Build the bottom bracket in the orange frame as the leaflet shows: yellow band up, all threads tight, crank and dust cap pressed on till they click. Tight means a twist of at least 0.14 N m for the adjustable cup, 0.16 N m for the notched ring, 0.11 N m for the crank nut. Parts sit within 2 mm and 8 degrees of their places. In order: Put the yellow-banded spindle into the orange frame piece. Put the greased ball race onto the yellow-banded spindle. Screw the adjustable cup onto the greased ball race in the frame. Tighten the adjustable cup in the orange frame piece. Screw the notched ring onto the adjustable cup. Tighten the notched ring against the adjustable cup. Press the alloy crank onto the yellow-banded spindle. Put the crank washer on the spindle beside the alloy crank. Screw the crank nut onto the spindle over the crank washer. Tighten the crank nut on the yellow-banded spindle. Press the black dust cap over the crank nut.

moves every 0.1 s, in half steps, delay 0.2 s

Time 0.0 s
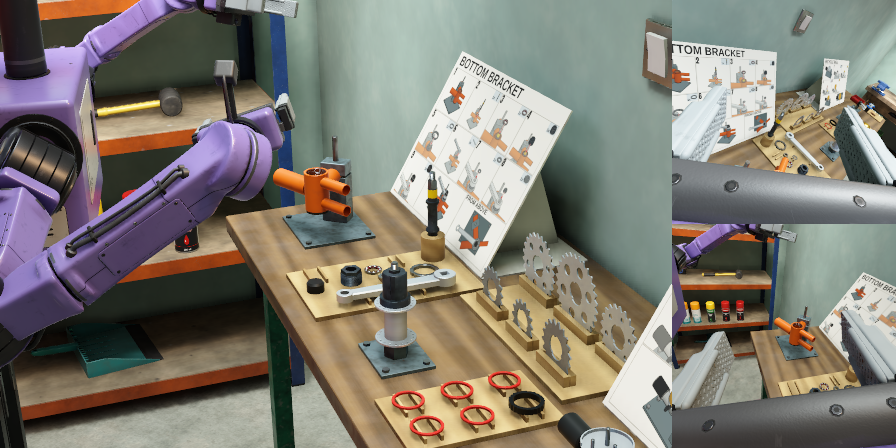C522 R462601607501507600596471501094e389637538 L466594748584507446449473418094e351634799

hold
L500502500
L504506495503500505500
L509518487509500511500
L513530480517500520500
L518544472523500528500
L523554466530498536500
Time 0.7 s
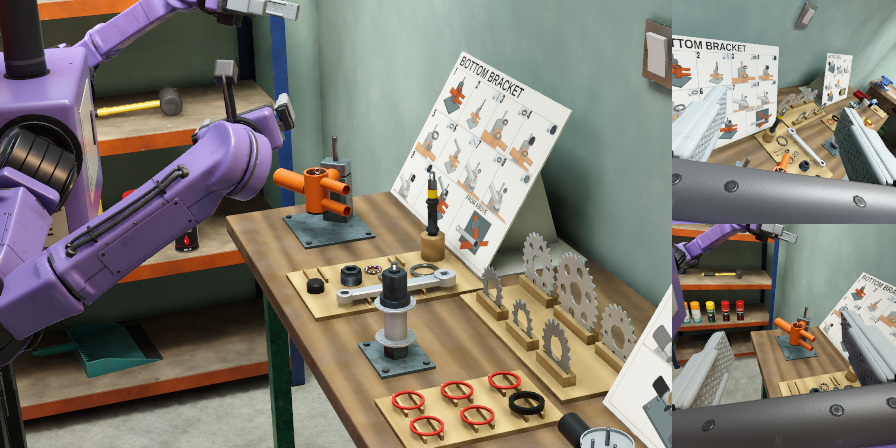C522 R462601607501507600596471501094e389637538 L467596747584512446450474417094e352632799

L528564466536494541500
L529568467541488545500
L531568471544480546500
L534562471546474542500e600402493
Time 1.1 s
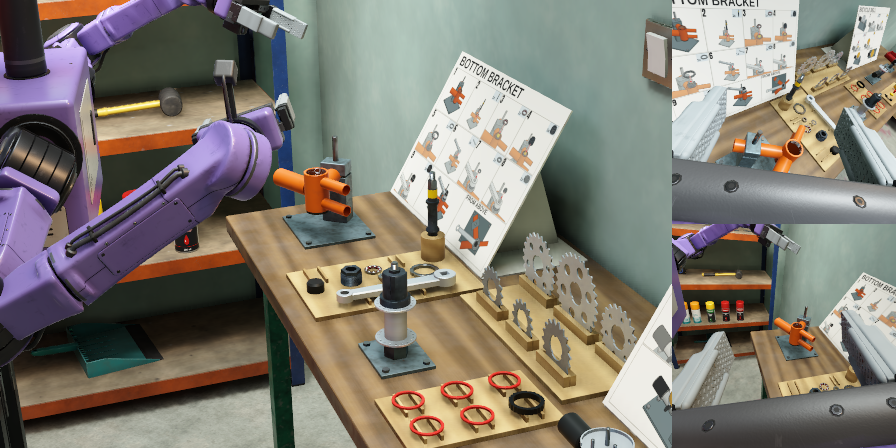C522 R462601607501507600596471501094e389637538 L471605741579538452457479412094e359623802

L536552470547466536500e614404482
L537540465544462529500e623410469
L536526456541458516500e630420455
L535512444534456505500e631432442
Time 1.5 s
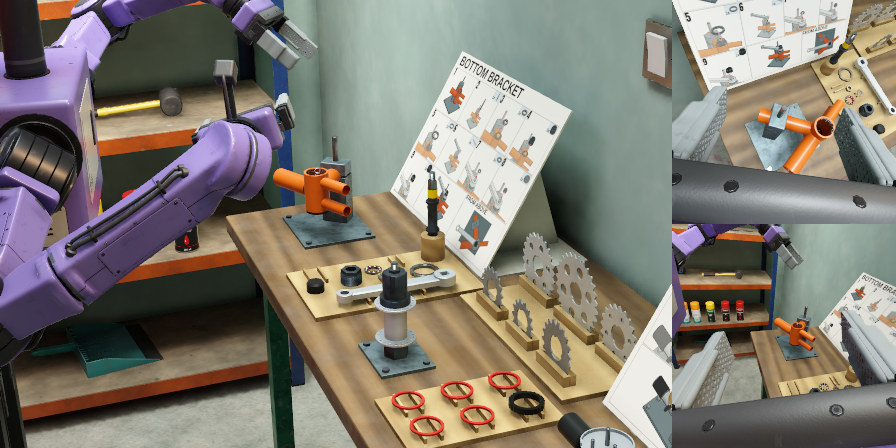C522 R462601607501507600596471501094e389637538 L478617736571568482477498403094e380603800

L530502428526456493500e631444430
L525494417516458485500e626456422
L518490405508462479500e617468416
L510490401498466475500e606478413
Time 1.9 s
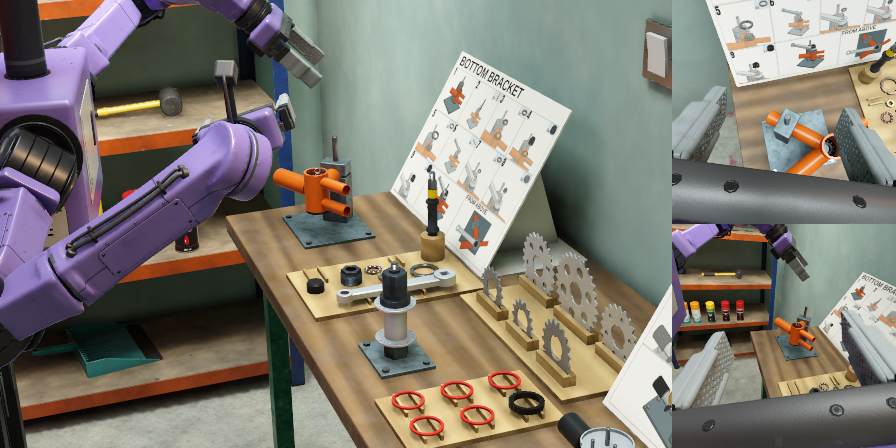C522 R462601607501507600596471501094e389637538 L483618727571570510500514401094e396594793

L502490399493472474500e593488415
L495492406488478474500e578496422
L491496416486482478500e563500429
L488498429486486483500e549502440
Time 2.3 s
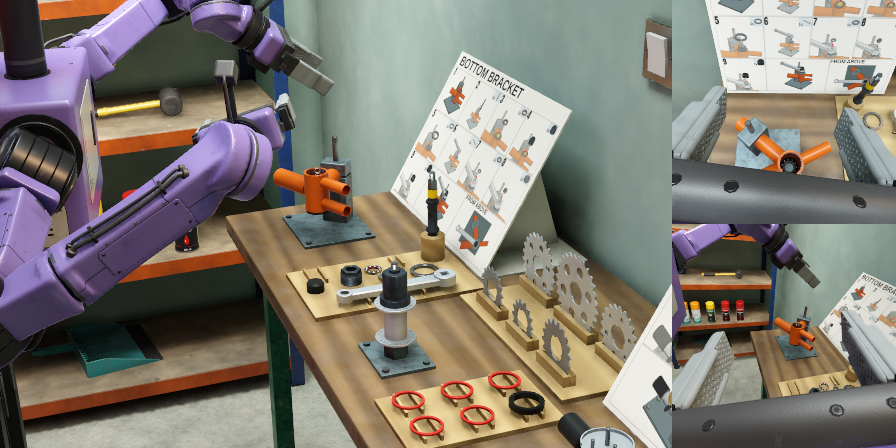C522 R462601607501507600596471501094e389637538 L484616708577559525523511403094e418589775

L489500445487490487500e535504454
L492498465e522504472
L496500483495498496500
hold
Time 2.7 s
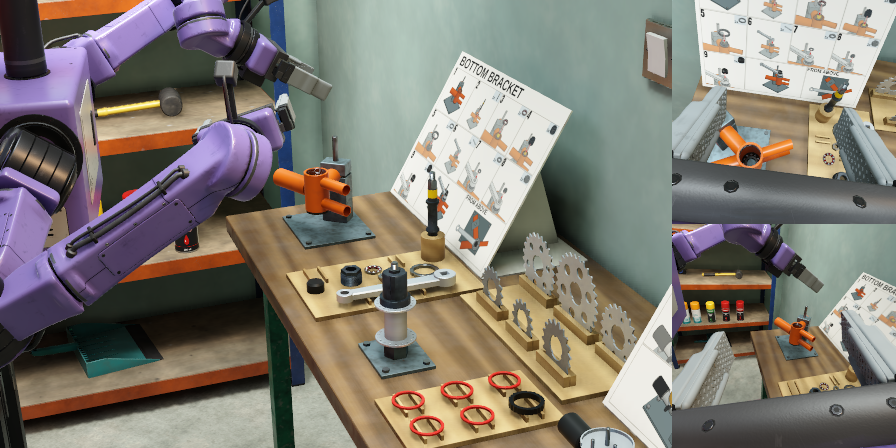C522 R462601607501507600596471501094e389637538 L483616698580553526530501405094e425590767

hold
hold
hold
L508506495
L519516488
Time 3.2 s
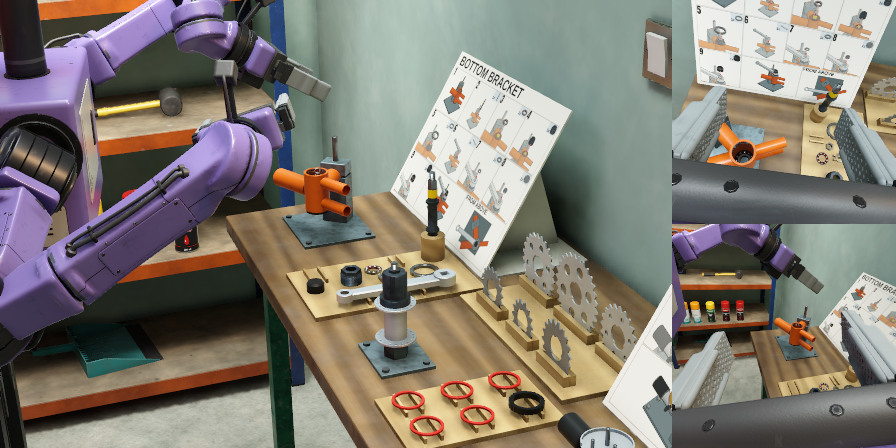C522 R462601607501507600596471501094e389637538 L483616697581553526530500405094e426590766

L539532475
L557546463500500500460
L574560453498500501460
L584568446498500501460
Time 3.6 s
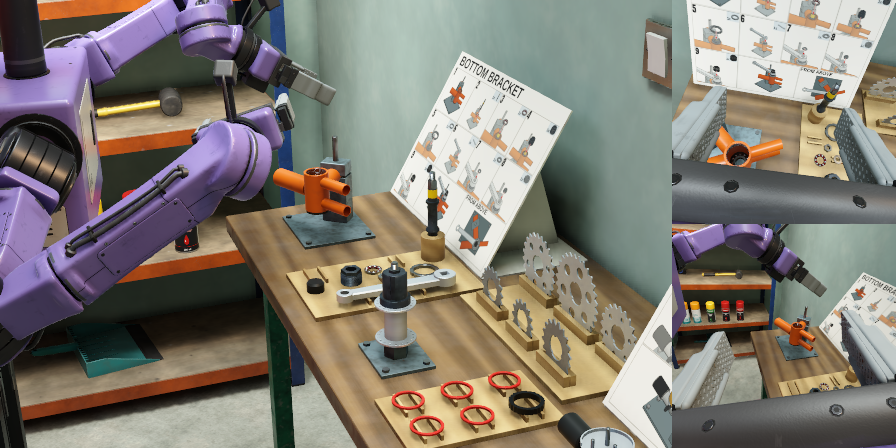C522 R462601607501507600596471501094e389637538 L485618695581553526530500405094e428591764

L589574443499500503478
L589574443
L584570446
L576562452
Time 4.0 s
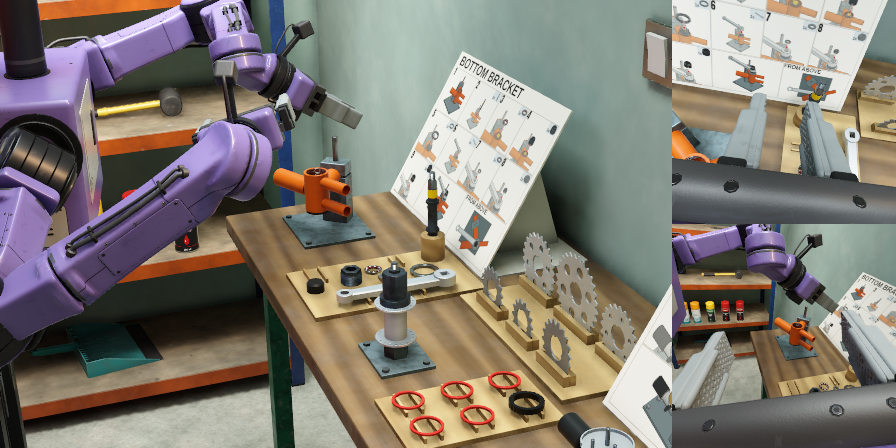C522 R462601607501507600596471501094e389637538 L501631686580555526531500405032e437601751

L558548461
L539534472
L522518486497502499500
hold
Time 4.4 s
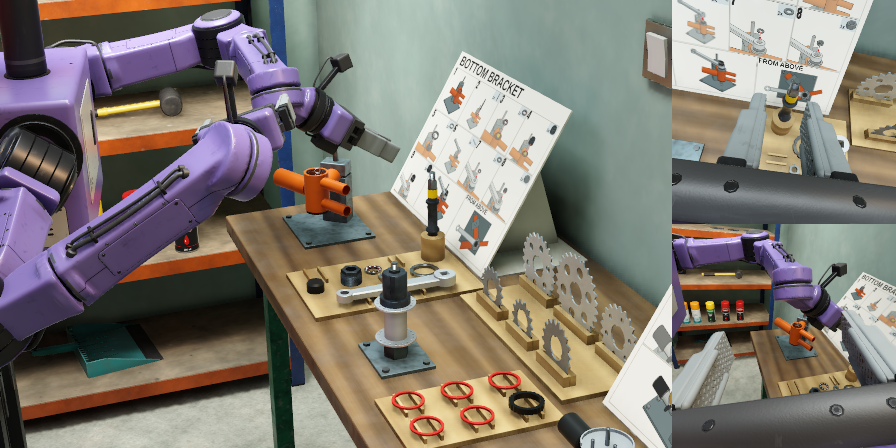C522 R462601607501507600596471501094e389637538 L512640678579555526531501405032e440607743

hold
L500500500
hold
hold
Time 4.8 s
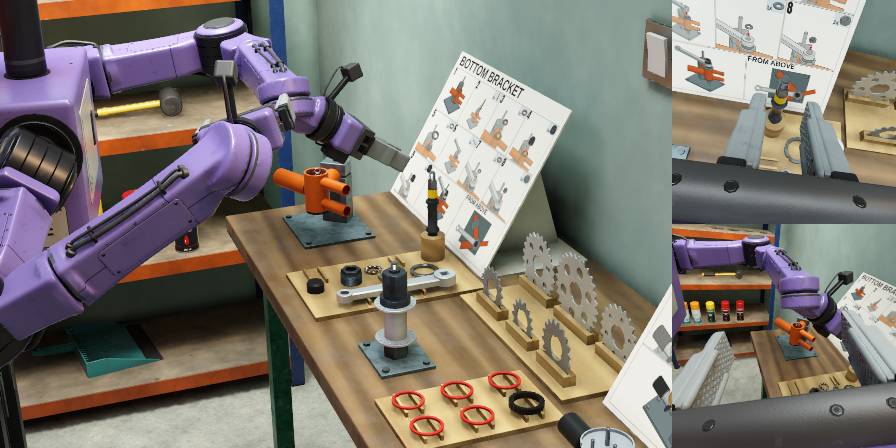C522 R462601607501507600596471501094e389637538 L515642677579555525531500405032e441609741

L507504503
L516512506
L531522511
L545532514
L553538516502502499500
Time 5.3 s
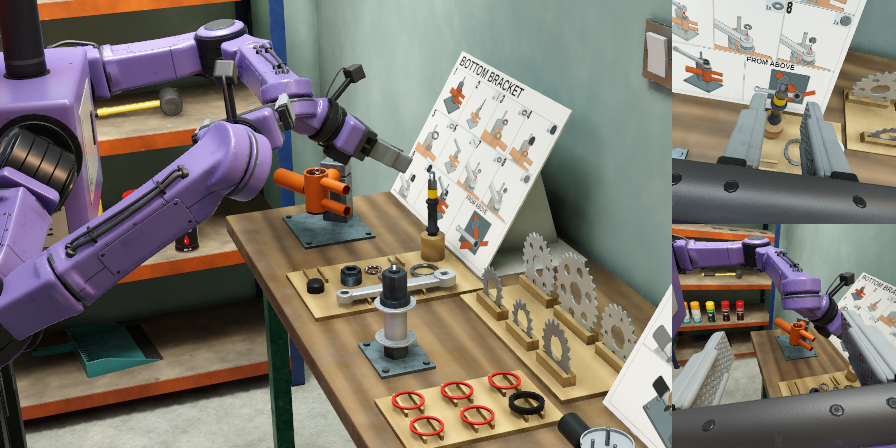C522 R462601607501507600596471501094e389637538 L517643677580555525530499405032e441610741

L554540518
L547534515
L536526512500500500500
L524516508
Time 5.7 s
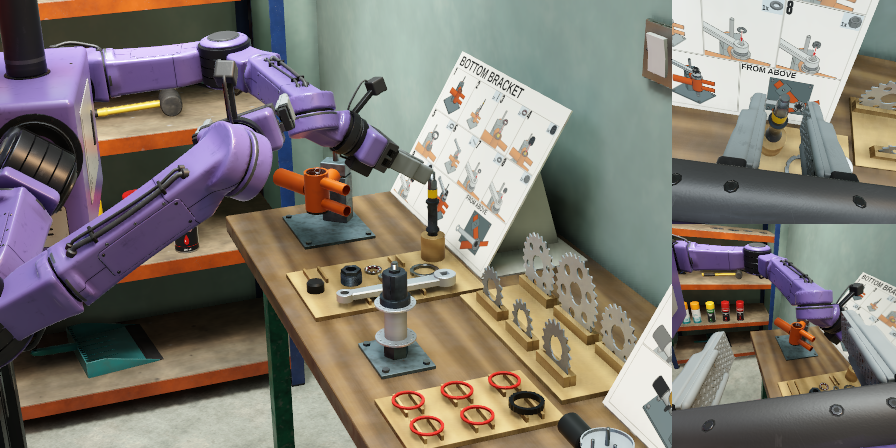C522 R462601607501507600596471501094e389637538 L525650680580555525530500405032e441615740

L515510505
hold
hold
hold
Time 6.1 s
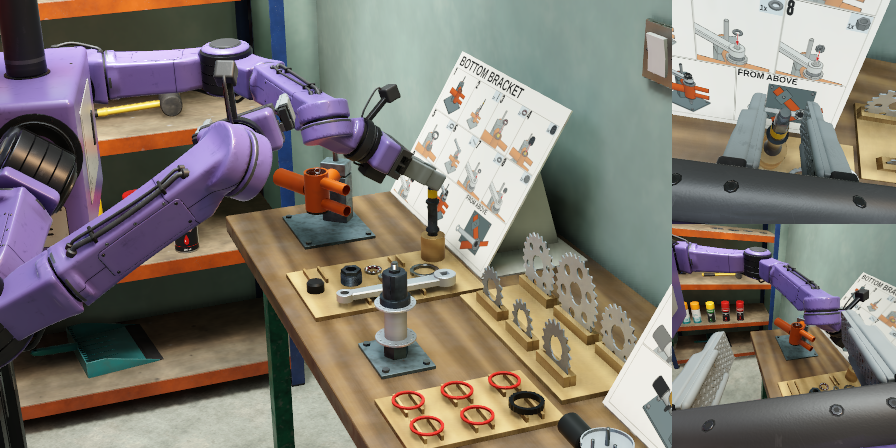C522 R462601607501507600596471501094e389637538 L530653681580555525530500405032e442618739

L500500500500500500468
hold
hold
hold
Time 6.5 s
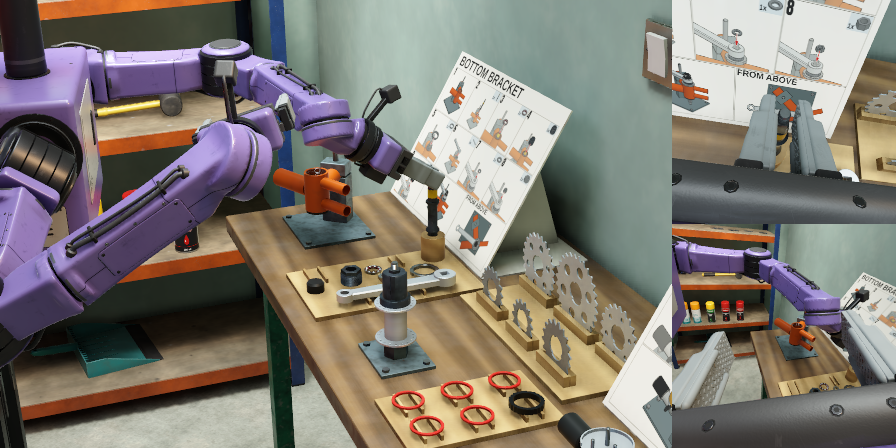C522 R462601607501507600596471501094e389637538 L530653681580555525530500405012e442618738

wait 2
L500492500
L500480500
L500458500
L498440501
L495424503
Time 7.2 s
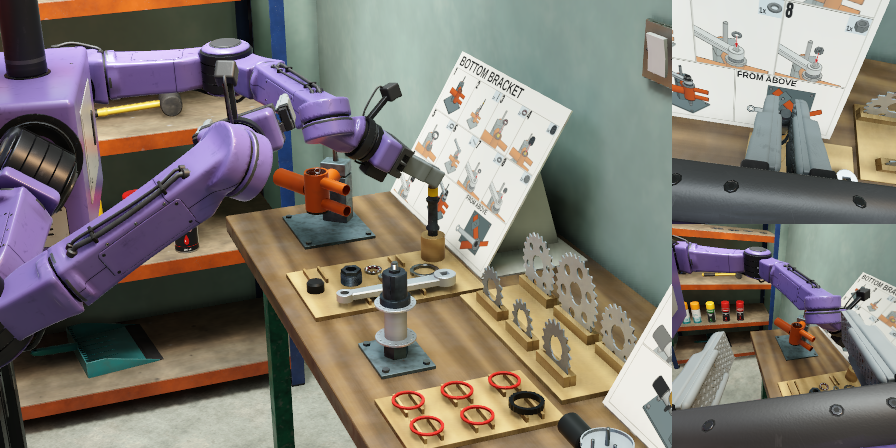C522 R462601607501507600596471501094e389637538 L530651681579555525530500405012e442618738

L489418505
L472420516
L452426528e487460546
L425436543
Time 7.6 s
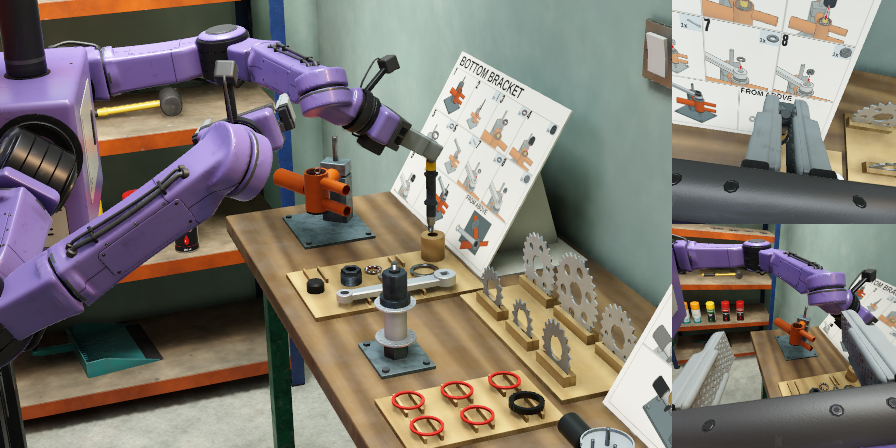C522 R462601607501507600596471501094e389637538 L528638682580555525530500405012e441610740

L405442556
L391450563
L384454567
L382460568
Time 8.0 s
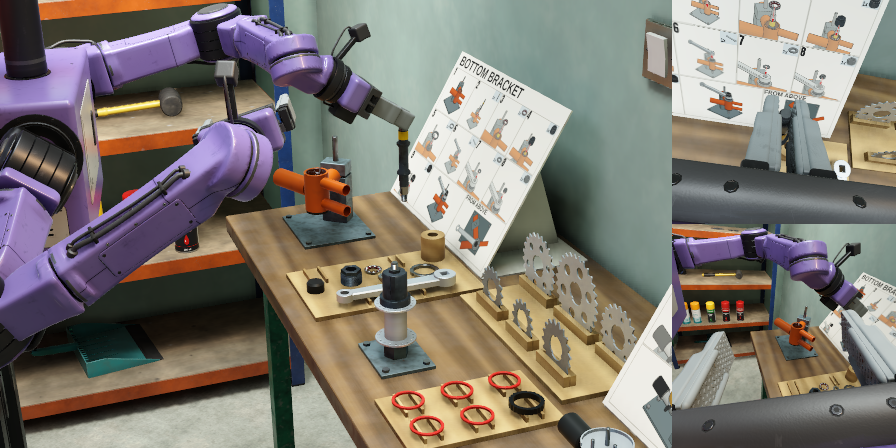C522 R462601607501507600596471501094e389637538 L514627690580555525530500404012e437603753

L382464568
L387470565
L396478560
L416486547
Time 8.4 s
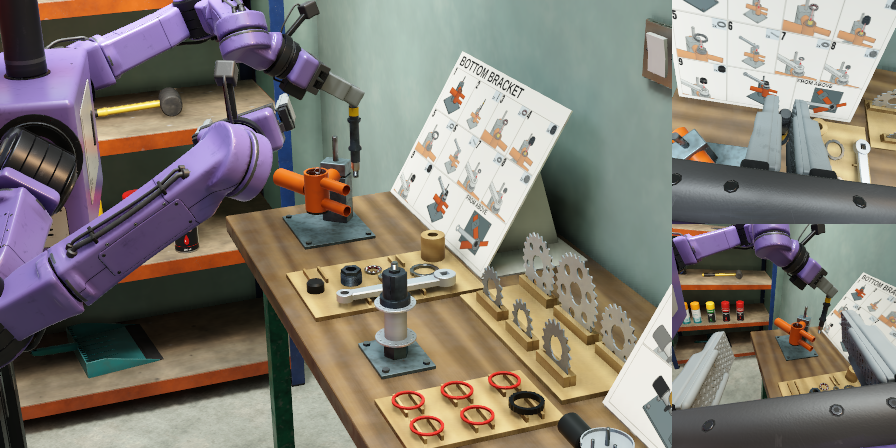C522 R462601607501507600596471501094e389637538 L496621700580555525530500404012e430598765

L441492533
L467496519
hold
hold
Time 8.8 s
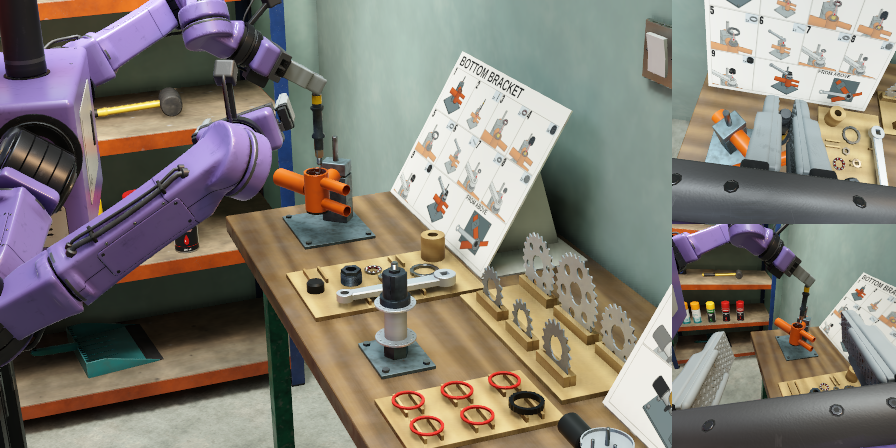C522 R462601607501507600596471501094e389637538 L482619708580555525530500405012e421594776

hold
L500504500
L500512500
L497532499
L497554499
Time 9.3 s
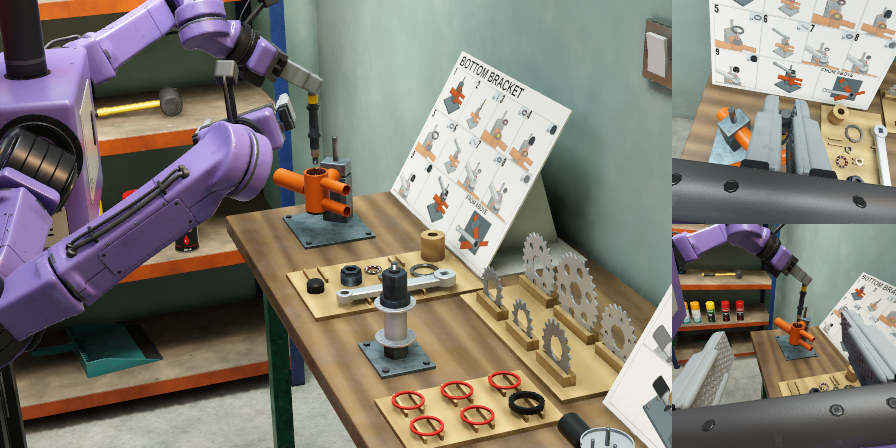C522 R462601607501507600596471501094e389637538 L482619708580555525530500405012e420594776

L498572501
L498582501
L498582501e512540504
L499580498e514542500
